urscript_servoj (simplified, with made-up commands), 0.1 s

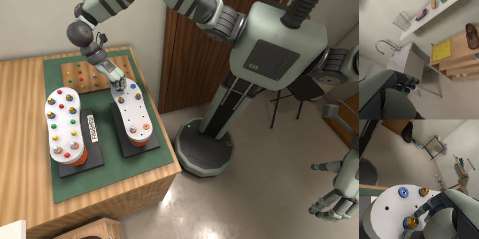R joints 138 44 -42 73 -70 -63 -83, 381 -477 191, 1 0 -100, 8 100 0, 15, tips 12 20 104, 12 59 105, 6 37 62, -8 34 55. L joints 150 21 49 97 56 -18 -17, 545 135 379, 0 0 -100, -100 0 0, 81, tips 13 10 103, 18 -89 104, 3 -89 105, -11 -90 102. Torso joints 810. Base. Camera 750 -158 737, -53 -8 -84, -38 91 15
right: servoj([2.4007, 0.7641, -0.7254, 1.2815, -1.2138, -1.1038, -1.4570])
right: rq_move(209)
right: set_thumb([0.012, 0.020, 0.104])
right: set_index([0.012, 0.059, 0.105])
right: set_middle([0.006, 0.037, 0.062])
right: set_ring([-0.008, 0.034, 0.055])
left: servoj([2.6185, 0.3705, 0.8536, 1.6898, 0.9702, -0.3070, -0.2936])
left: rq_move(0)
left: set_thumb([0.013, 0.010, 0.103])
left: set_index([0.018, -0.089, 0.104])
left: set_middle([0.003, -0.089, 0.105])
left: set_ring([-0.011, -0.090, 0.102])
set_torso([0.810])
set_base([0.000, 0.000, 0.0000])

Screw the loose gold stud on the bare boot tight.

right: servoj([2.2950, 0.8112, -0.4824, 1.1246, -1.2097, -1.4589, -1.6576])
right: rq_move(210)
right: set_thumb([0.012, 0.021, 0.104])
left: servoj([2.6170, 0.3719, 0.8524, 1.6891, 0.9692, -0.3062, -0.2952])
set_base([0.000, 0.000, 0.0004])
